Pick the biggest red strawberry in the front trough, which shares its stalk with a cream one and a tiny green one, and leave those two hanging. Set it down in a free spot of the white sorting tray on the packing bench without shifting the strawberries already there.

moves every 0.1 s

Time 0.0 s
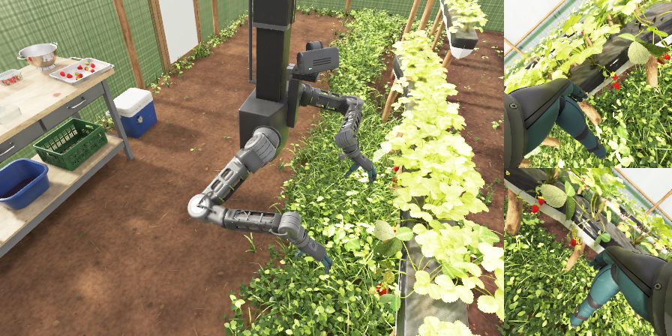C543 R559769401500600501594501465096t515488623i521606624m504606625r487607622e452736436 L625753497501600500406501535096t515512623i521394624m504394625r487393622e630716593

hold
hold
Ri501500500r500489501
Ri502500500m501500500r500458494
Rm502500500r502437467
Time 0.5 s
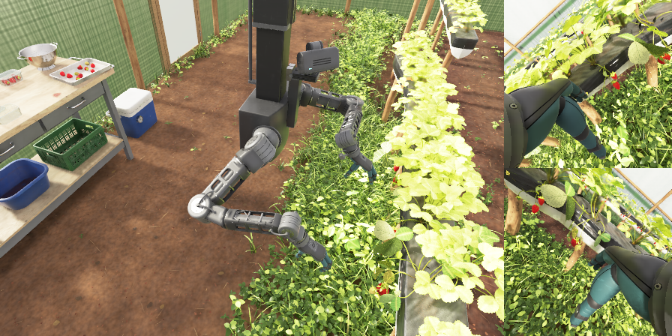C543 R559769401500600501594501465096t515488623i523605624m505606625r487574619e452736436 L625753497501600500406501535096t515512623i521394624m504394625r487393622e630716593

Rm502500500r503451448
Ri501500500r502480459
Rr501497481
Rr500499494
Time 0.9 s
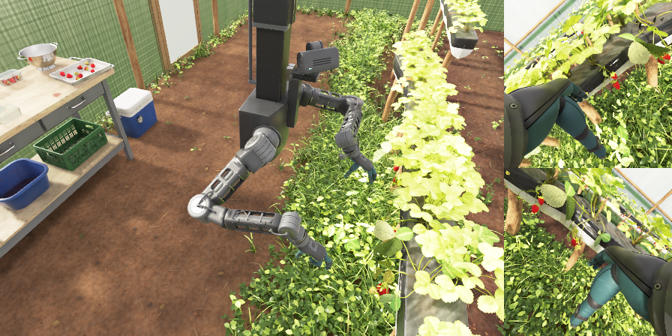C543 R558769401500600501594501465096t515488623i524605624m506606625r490539571e452736436 L625753497501600500406501535096t515512623i521394624m504394625r487393622e630716593

Rt500501500i500499500m500499500r500501495
R502501499502501498500t500512501i500485501m500488500r500501496
R505504496506502494500
R508507494510503491500t500512501i500495500m500488500
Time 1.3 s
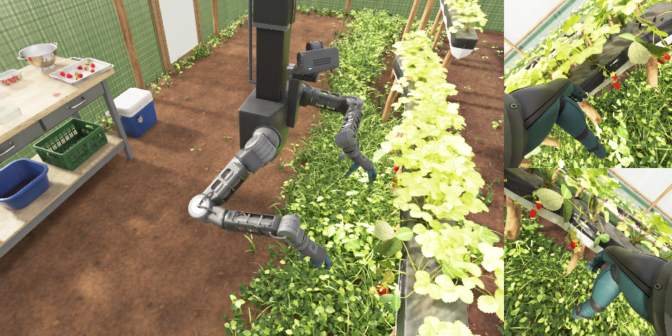C543 R560770400505600507593497463079t515499624i524592625m506595625r490540566e452737437 L625753497501600500406501535096t515512623i521394624m504394625r487393622e630716593

R510508494512504489500t500505500i500498500m500495500
R511508493513505488500m500499500
R512509492513505487500t500508500i500493500m500497500r500500499
R512510492513505487500t500502500i500499500m500499500r500501500
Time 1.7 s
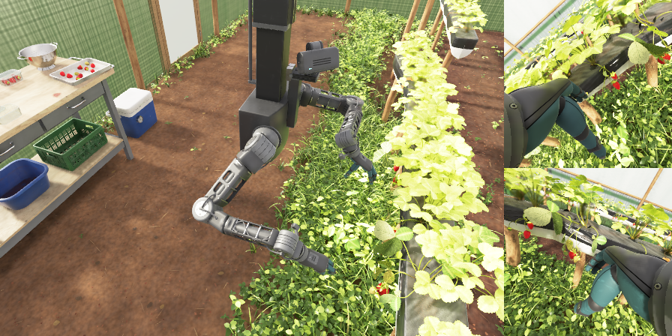C543 R566773397524594525589489455068t515506624i524588625m506591625r490540566e455743439 L625753497501600500406501535096t515512623i521394624m504394625r487393622e630716593

R511510493514505487500t500499500m500499500r500500501
R511510493514505487500r500500501
R512510493513505488500
R512510493513505488500
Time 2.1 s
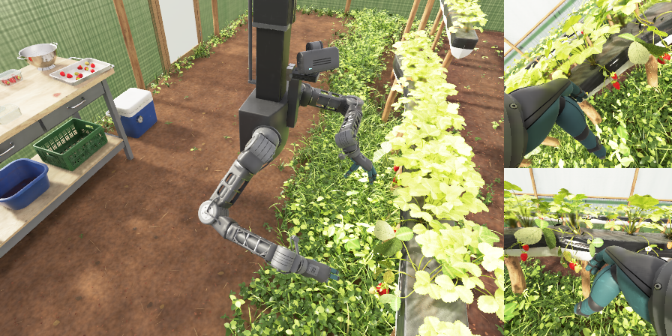C543 R572777395543581540582483446071t515504624i524590625m506590625r490540566e460751443 L624753497501600500406501535096t515512623i521394624m504394625r487393622e630716593

R511511493513505487500
R511511494513505487500
R512511494513505488500
R512511494513505488500
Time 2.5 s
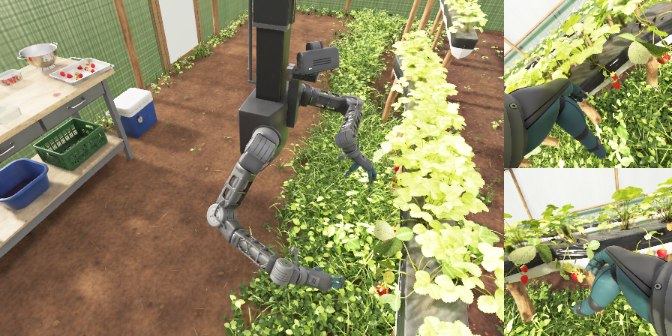C543 R577781393559564550575479438071t515504624i524590625m506590625r490540566e467759447 L624753497501600500406501535096t515512623i521394624m504394625r487393622e630715593

R512511494513505488500
R512512495514505488500
R512511495514505487500
R512511494513506487500
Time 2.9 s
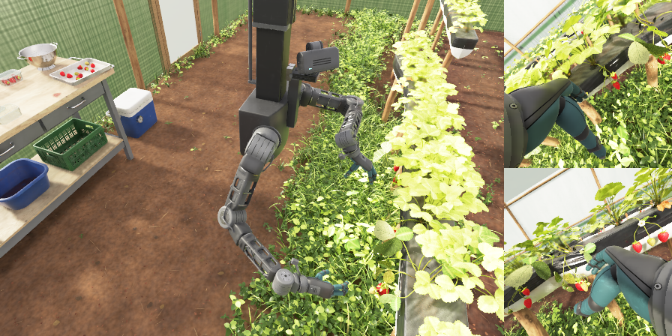C543 R583784390573540556566480428071t515504624i524590625m506590625r490540566e478767451 L624753497501600500406501535096t515512623i521394624m504394625r487393622e630716593

R513512494513505488500
R513512495513505488500
R513511495513505488500
R512512495514505488500
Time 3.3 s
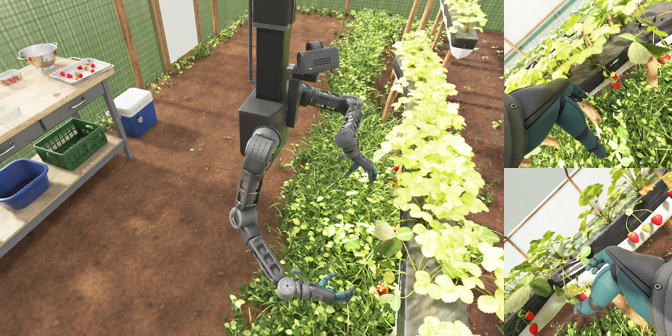C543 R590789388583511555556484419071t515504624i524590625m506590625r490540566e490773456 L625753497501600500406501535096t515512623i521394624m504394625r487393622e630716593

R513512496513505488500
R513511496513505488500
R514511495513505487500
R514512496513505487500
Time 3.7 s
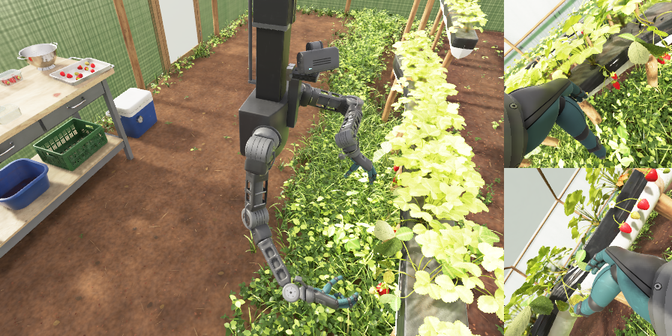C543 R595793385586484548547491412071t515504624i524590625m506590625r490540566e503776458 L624753497501600500406501535096t515512623i521394624m504394625r487393622e630716593

R514511496513505488500
R512510496512505490500
R510508497510504491500
R506505498507502494500
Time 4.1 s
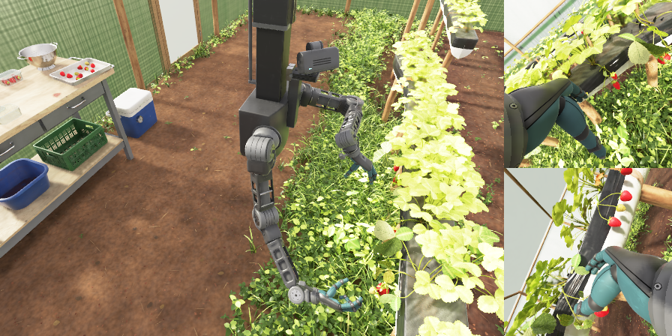C543 R600795383585465539541498409071t515504624i524590625m506590625r490540566e515776459 L625753497501600500406501535096t515512623i521394624m504394625r487393622e630716593

R503502500
R500501500
hold
hold
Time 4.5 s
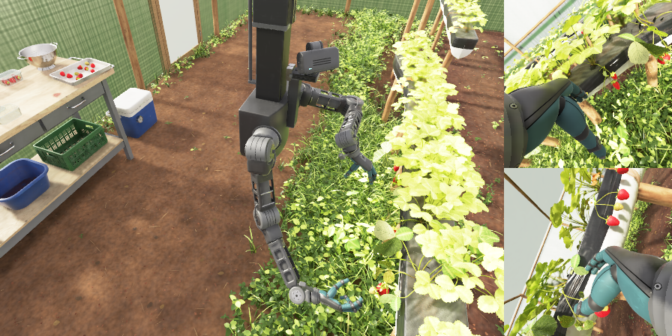C543 R600796383585462538541500409071t515504624i524590625m506590625r490540566e516775459 L624753497501600500406501535096t515512623i521394624m504394625r487393622e630716593

R500502500e497502499 L500502500
R500508500e497508499 L500508500e500508500
R500516500e499516500 L500516500e500516500
R500523500e501521500 L500523500e500522500
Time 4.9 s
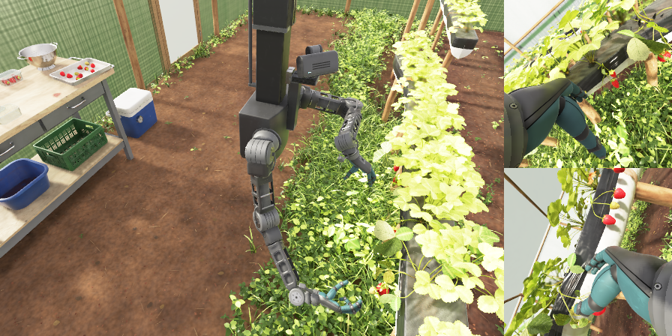C543 R601801383585463538541500409071t515504624i524590625m506590625r490540566e515779458 L625758497501600500406501535096t515512623i521394624m504394625r487393622e630719593

R500527500e502522498 L500527500e499525501
R500525500e501521499 L500526500e500524500
R500522500e501521500 L500523500e500522500
R500521500e500521500 L500521500e500521500
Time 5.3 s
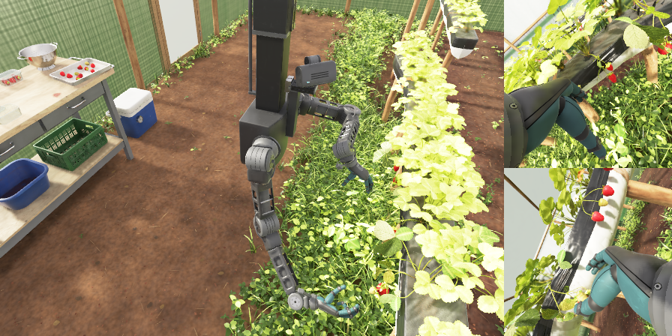C543 R600812383585463538541500409071t515504624i524590625m506590625r490540566e516788458 L625769497501600500406501535096t515512623i521394624m504394625r487393622e630729594

R500521500e500521500 L500521500e500521500
R500521500e500521500 L500520500e500521500
R500518500e499521502 L500518500e500520500
R500512500e496521504 L500512500e501516499
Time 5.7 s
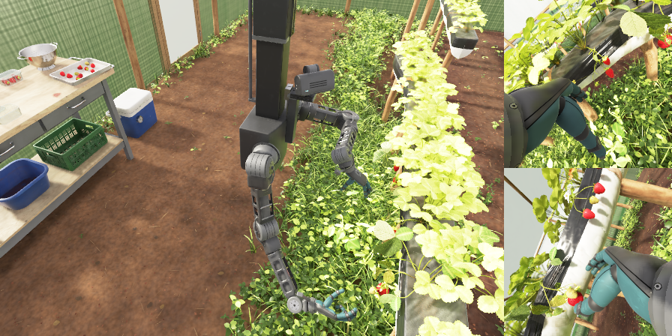C543 R601820383585463538541500409071t515504624i524590625m506590625r490540566e516797458 L625778497500600500406501535096t515512623i521394624m504394625r487393622e630739594

R500506500 L500505500
R500501500
hold
hold
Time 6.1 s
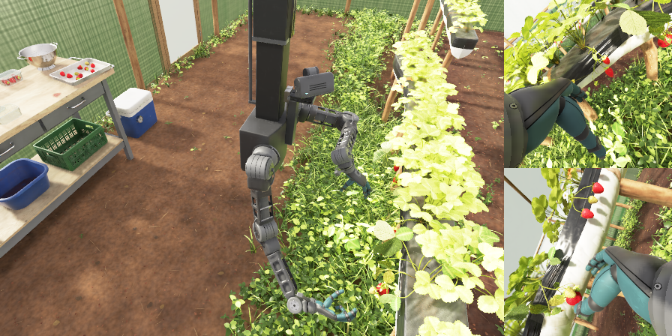C543 R601821383585463538541500409071t515504624i524590625m506590625r490540566e515800458 L625778497501600500406501535096t515512623i521394624m504394625r487393622e630740593

hold
R512501501
R524500502
R533499503
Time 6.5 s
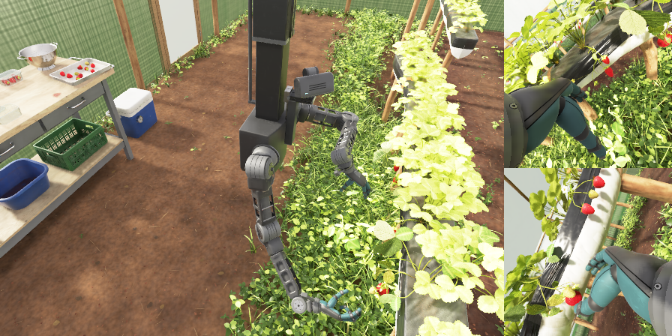C543 R607821384585463538541500409071t515504624i524590625m506590625r490540566e519799457 L624778497501600500406501535096t515512623i521394624m504394625r487393622e630741593

R536499504500501500500
R536498506 L500500500
R535495508
R532492510
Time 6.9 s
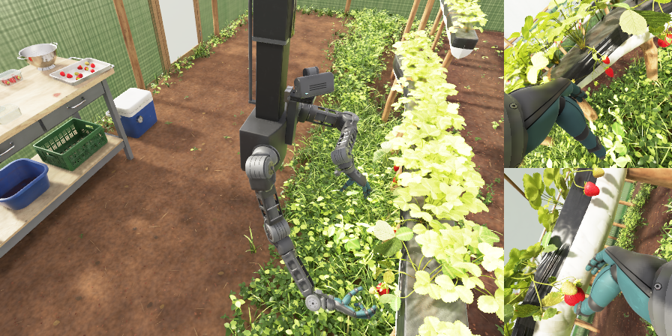C543 R623819386585462537540500408071t515504624i524590625m506590625r490540566e529797456 L625778497501600500406501535096t515512623i521394624m504394625r487393622e630741593

R529490511
R524490510
R521491510
R517492508
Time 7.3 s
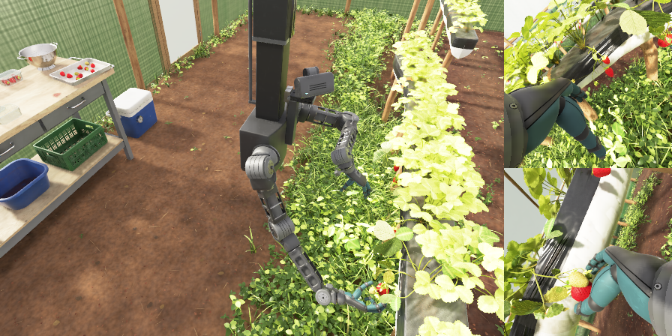C543 R633815391585462537540500408071t515504624i524590625m506590625r490540566e534796459 L625778497501600500406501535096t515512623i521394624m504394625r487393622e630741593

R514493506
R511495505
R508497504
R504499502
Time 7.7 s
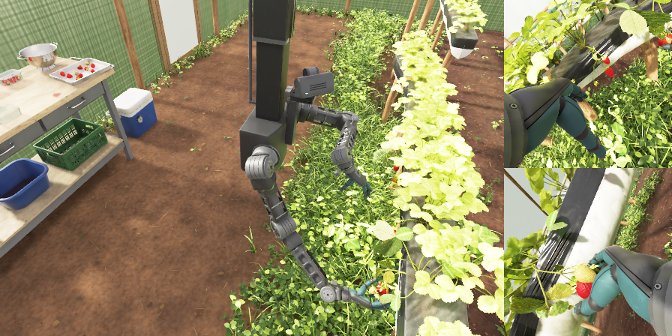C543 R637813393585463537540500408071t515504624i524590625m506590625r490540566e537796460 L625778497501600500406501535096t515512623i521394624m504394625r487393622e630741593

R501500500
hold
Rt500505500i500495500m500495500
hold
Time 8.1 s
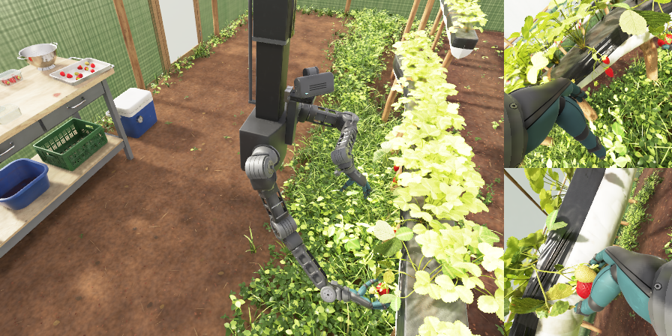C543 R637813393585463537540500408066t515506624i524587625m506588625r490540566e537795460 L625778497501600500406501535096t515512623i521394624m504394625r487393622e630741593

Rt500505500i500495500m500495500
Rt500504500i500495500m500495500
Rt500504500i500495500m500495500
Rt500504500i500495500m500495500
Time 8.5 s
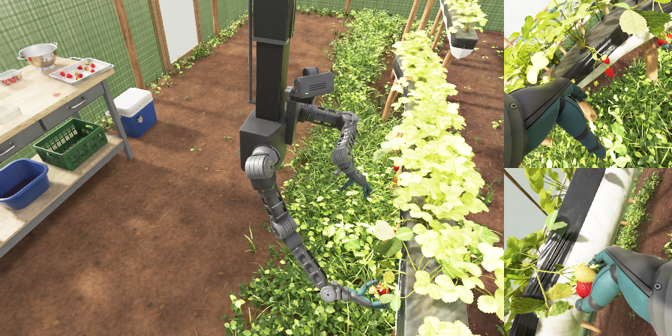C543 R637813393585463537540500408055t515511624i524581625m506581625r490540566e537795460 L625778497501600500406501535096t515512623i521394624m504394625r487393622e630741593

Rt500504500i500495500m500495500
Rt500504500i500495500m500495500
Rt500504500i500495500m500495500
Rt500504500i500495500m500495500
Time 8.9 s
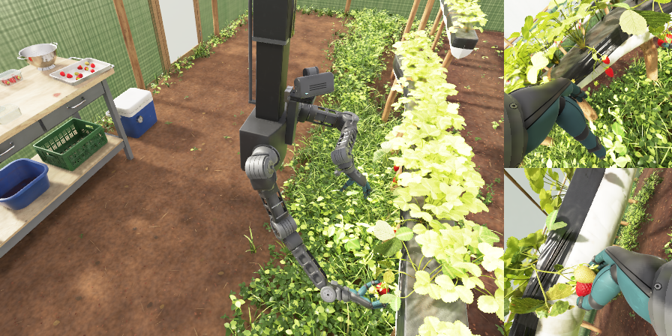C543 R637813393585463537540500408044t515516624i524575626m506575626r490540566e537795460 L625778497501600500406501535096t515512623i521394624m504394625r487393622e630741593

Rt500504500i500495500m500495500
Rt500501500i500499500m500499500
Rt500506499i500498499m500498499r500500499
Rt500508499i500498499m500498499r500500497
Ri500497499m500497499
Rt500508499i500496500m500496499r500500497
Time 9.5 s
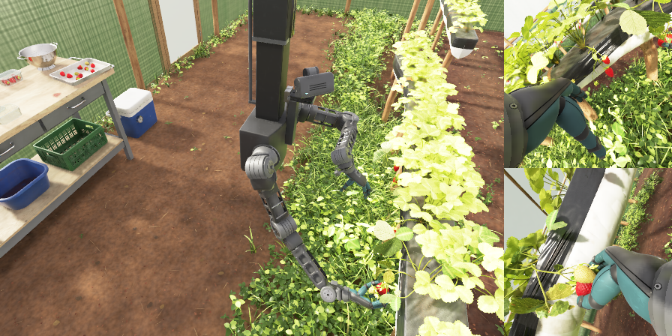C543 R637813393585463537540500408042t515517624i524573625m506574625r490540564e537795460 L625778497501600500406501535096t515512623i521394624m504394625r487393622e630741593

Rr500500497
Rt500507499m500496499r500500497
hold
R500501500r500501497
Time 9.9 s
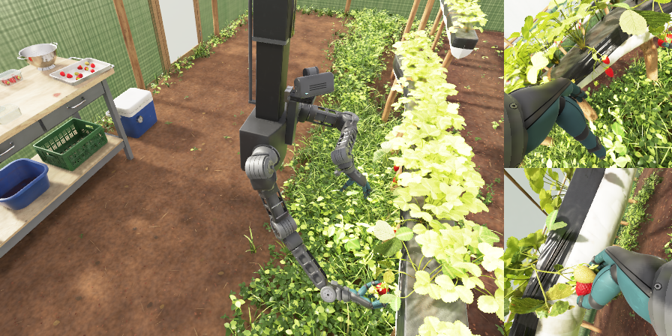C543 R637813393585463537540500408041t515517624i524573626m506573625r490540561e537795460 L625778497501600500406501535096t515512623i521394624m504394625r487393622e630741593

R500503500
R500505500
R499508501i499496499r500501499
R497513501
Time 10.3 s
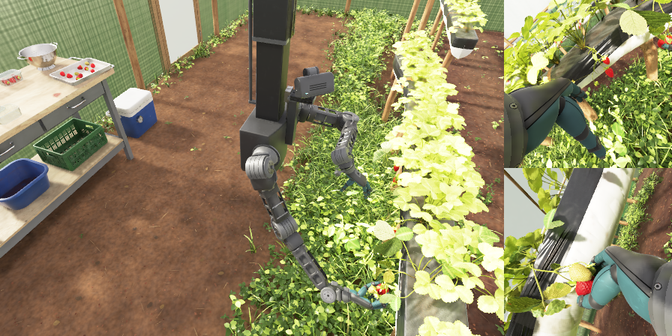C543 R638815393585463537540500408040t515518624i524572625m506573625r490542558e538795459 L625778497501600500406501535096t515512623i521394624m504394625r487393622e630741593

R497518499t500505499
R491519495500500501500t500505500i500498500
R480515489500501502500r500500501
R466512485499502503500t501507500
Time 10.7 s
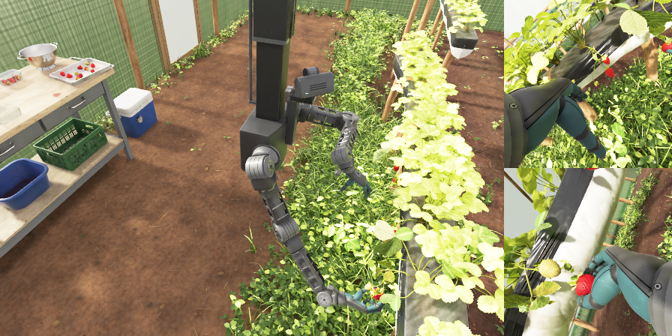C543 R633822390586464537539500408040t515517624i524572625m506573625r490542558e537793455 L625778497501600500406501535096t515512623i521394624m504394625r487393622e630741593

R456510482498502504500t501505500
R452506481498502505500t501505499e465512502
R452500480498502504500e462511502
R453493482497501503500
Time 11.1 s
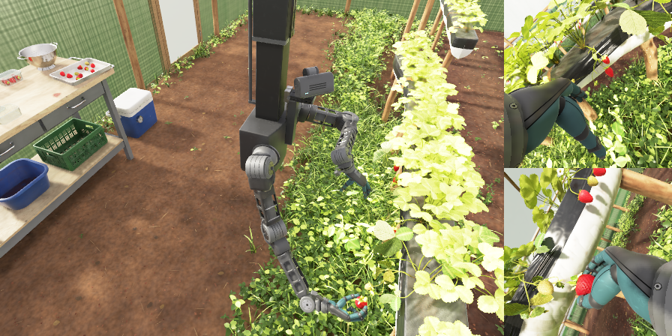C543 R613825383589470535537500407040t515518624i524572625m506573625r490542559e523798456 L624778497500600500406501535096t515512623i521394624m504394625r487393622e630741593

R453484485496500503500
R455477487496499503500
R457474485496498504500t501506499i500497499
R461469481496497505500t501507499i499496499m500496499
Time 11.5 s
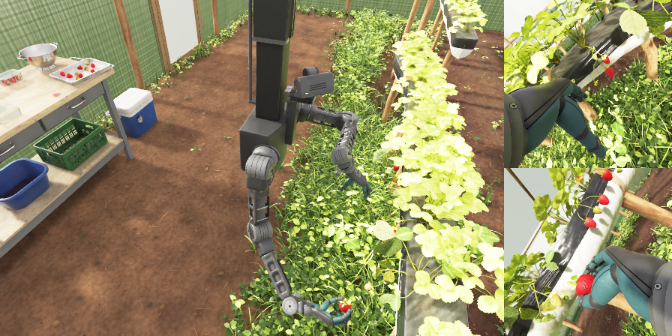C543 R596818377590476537537497407040t515518624i524572625m506573625r490542559e506800457 L625778497500600500406501535096t515512623i521394624m504394625r487393622e630741593

R467464476496497506500t501508499r500500499
R470462474495497507500
R470461476495497509500e462483477
R469460480496497510500
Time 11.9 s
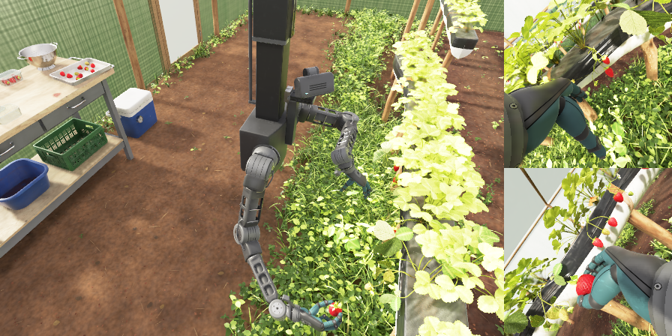C543 R581803368590489542542495409039t515518624i523572625m506573625r490542558e491795449 L625778497500600499406501535096t515512623i521394624m504394625r487393622e630741593

R467460483497498511500
R466459486497499511500
R467458488497499512500
R468458489497499513500
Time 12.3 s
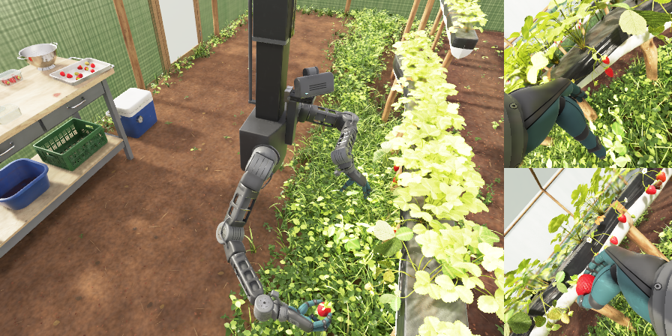C543 R567787361589506545545499411039t515518624i523572625m506573625r490542558e473784442 L624778497500600500406501535096t515512623i521394624m504394625r487393622e630741593

R468457490497500514500e462463485
R469456491498502514500
R470455492498503514500
R472455494498503515500
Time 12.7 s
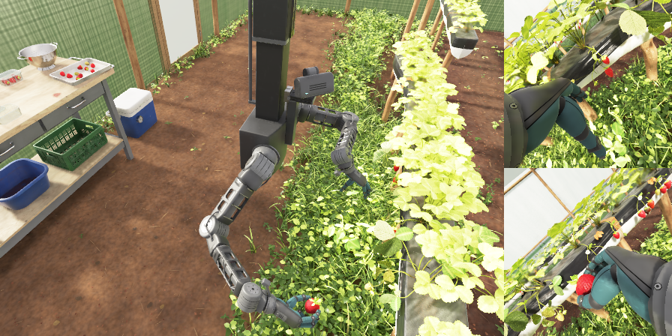C543 R551766356586529542543506410039t515518624i523572625m506573625r490542558e458768437 L624778497500600499406501535096t515512623i521394624m504394625r487393622e630741594

R474454495498504515500
R475452495497506515500e487474494
R475452496497508515500e495483493
R476452497497509515500e501488491
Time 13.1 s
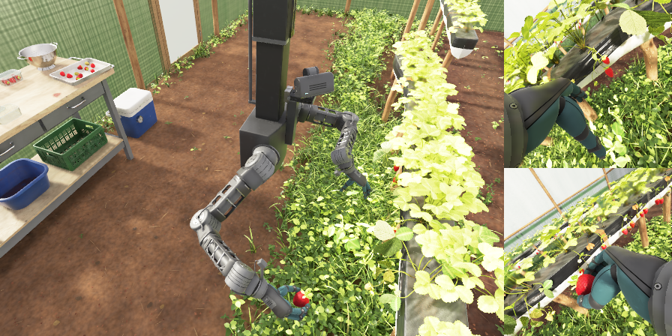C543 R539747354580550533532511406039t515518624i523572625m506573625r490542558e452757433 L624778497500600499406501535096t515512623i521394624m504394625r487393622e630741594

R477451499497510514500e506490487
R479450500496512513500e506487486
R480451500495513512500e508487485
R482453502494512510500e508485485
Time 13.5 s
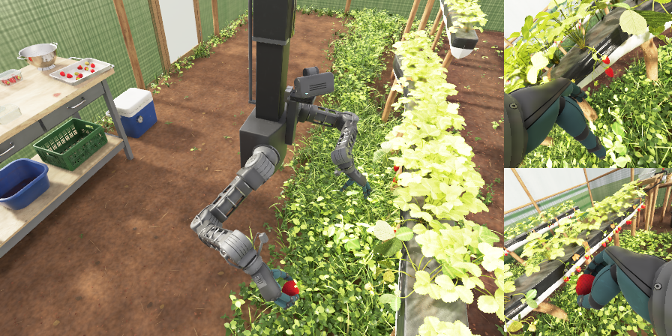C543 R529726353572567516513510401039t515518624i523572625m506573625r490542558e454751428 L625778497500600500406501535096t515512623i521394624m504394625r487393622e630741593

R485456503494512508500
R488461504494512507500
R490467504494510506500
R493477502496507504500
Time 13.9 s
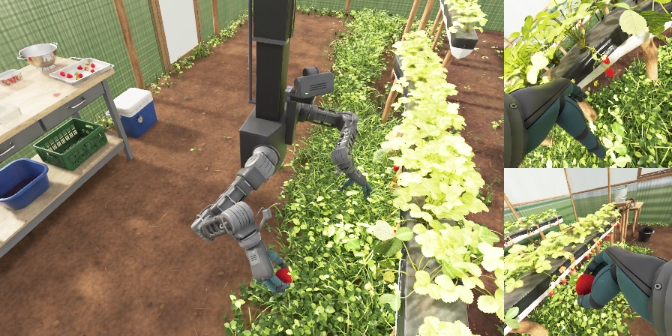C543 R523709354565576497495501400039t515518624i523572625m506573625r490542558e457745423 L625778497500600500406501535096t515512623i521394624m504394625r487393622e630741593

R497490501
hold
hold
hold
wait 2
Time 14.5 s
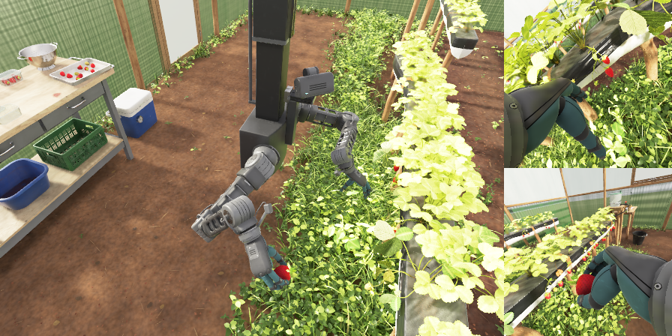C543 R522707354564577495492500400039t515518624i523572625m506573625r490542558e457743422 L625778497501600500406501535096t515512623i521394624m504394625r487393622e630741593

B500500498
B499500494
B498500489
Rt500507499 B498500485
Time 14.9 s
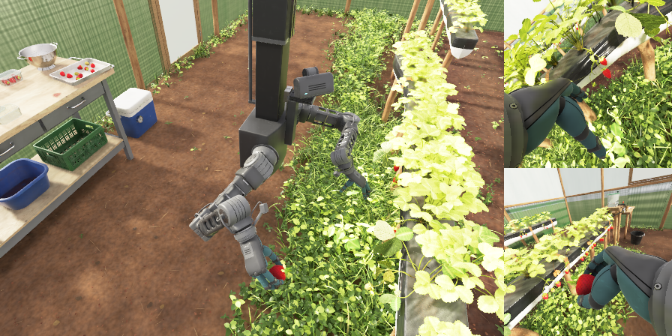C543 R518707354564576493490500401039t515518624i523572625m506573625r490542558e455743423 L623778495501600500407501537096t515512623i521394624m504394625r487393622e631741592

B497500481
B496500477
B495500473
B494500468
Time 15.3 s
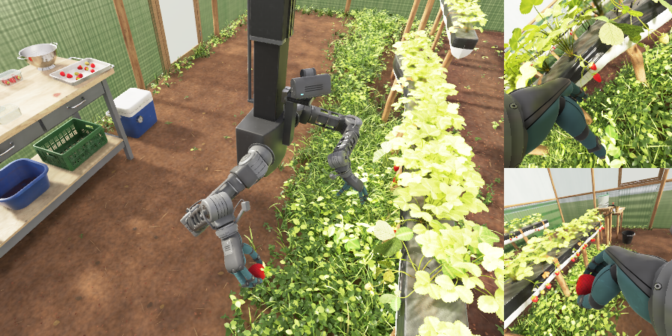C543 R502707355563576489482500402039t515518624i523572625m506573625r490542558e445743428 L618778488501600500410501544096t515512623i521394624m504394625r487393622e632741585

B493499464
B492499460
R500499499 B490499457
B488498453
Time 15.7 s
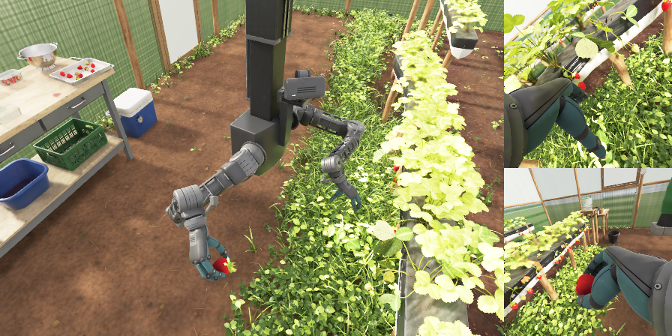C543 R475707360562576481470500405039t515518624i523572625m506573625r490542558e428743439 L606778477500600500416501555096t515512623i521394624m504394625r487393622e633741572

B487497449
B485497446
Rt500505500i501498500m500497500 B483496443
Rr500500501 B481493439
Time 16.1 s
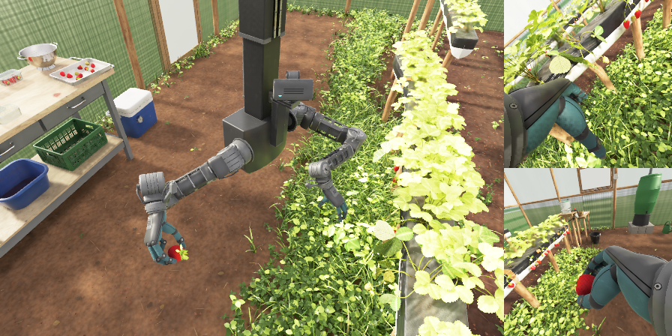C543 R443707370558576472457500410039t515518624i524572625m506573625r490542558e406743457 L590778467500600500425501566096t515512623i521394624m504394625r487393622e629741555

Rt500506500i500497500 B479492436
Rt500508499i499496500m500495499 B477491433
Rr500500499 B476488431
Rt501509499i500495499 B474485428
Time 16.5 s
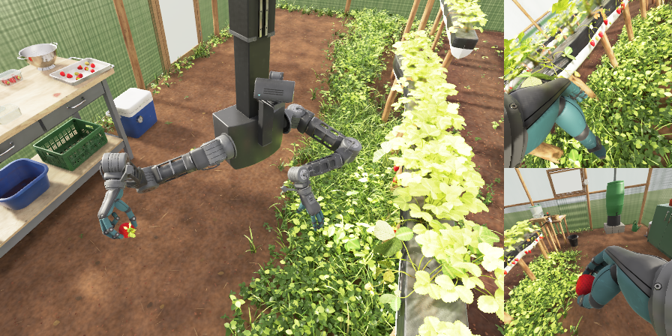C543 R392707394550576460437500422039t515518625i524571626m506573626r490542558e380743483 L557778455500600500442501582096t515512623i521394624m504394625r487393622e618741534

B472483426
B471480423
Rt501507499i499497499 B471477421
Rt501506499m500496499r500500501 B471474420
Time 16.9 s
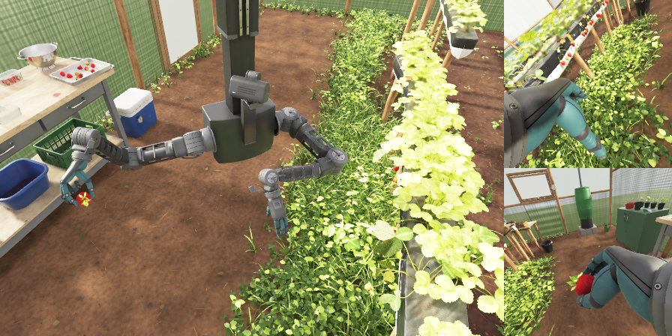C543 R343707428539576449421500439039t515518625i524571625m506572626r490542557e353743518 L518778449500600500463500593096t515512623i521394624m504394625r487393622e596741513

B471470418
Rt501507499 B471467417
Ri500498500m500497499r500500501 B472464415
B474461414
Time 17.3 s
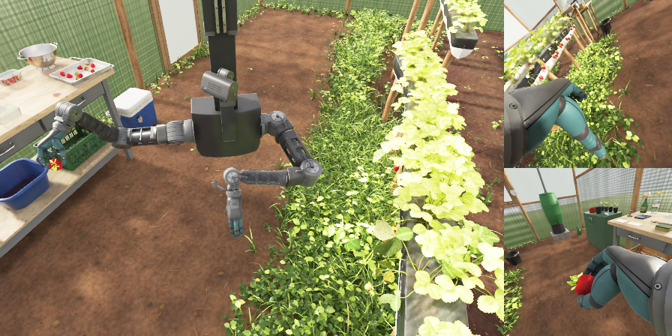C543 R302707468527576441409500458039t515518624i524571625m506572626r490542559e329743559 L477778450500600499484501599096t515512623i521394624m504394625r487393622e564741493

B476459414
Ri499496499m500496499 B479457414
Rt501508499 B482455413
Rt501507499i500497499 B484454412
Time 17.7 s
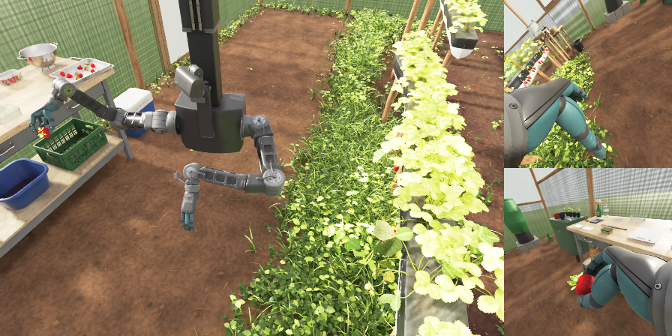C543 R263707522511576436401500483039t515518624i524571625m506572626r490542559e313743602 L427778459500600499511501599096t515512623i521394624m504394625r487393622e522741477

B487453413
Ri500497500 B491452413
B494452414
Rt501508499i499496500 B497454414
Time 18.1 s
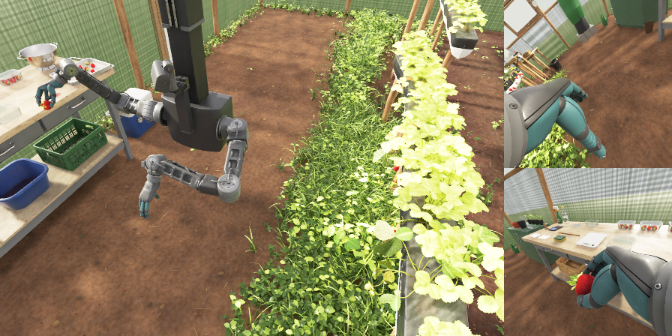C543 R234707587492576436401500513039t516518624i524571626m506572626r490542559e306743644 L373778478500600500539501592096t515512623i521394624m504394625r487393622e475741469

Rt501509499m500495499r500500499 B500455415
B503457416
B506459418
Rr500500499 B508462420
